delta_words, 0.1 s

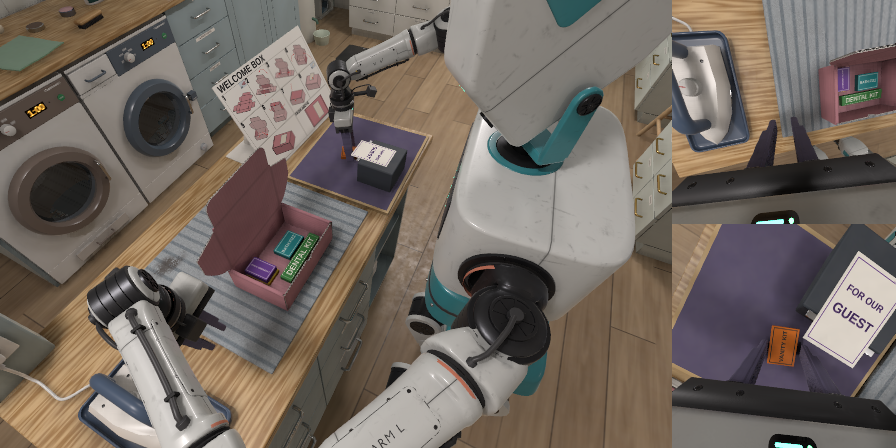R 31 769 894, 14 99 -2, -8 0 -100, 60. L -244 649 245, 9 98 19, 43 -21 88, 26. Base. Camera 791, -2 79 61, 100 2 0

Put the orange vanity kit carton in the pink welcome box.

R right 0 close 30 L right 0 B500500500
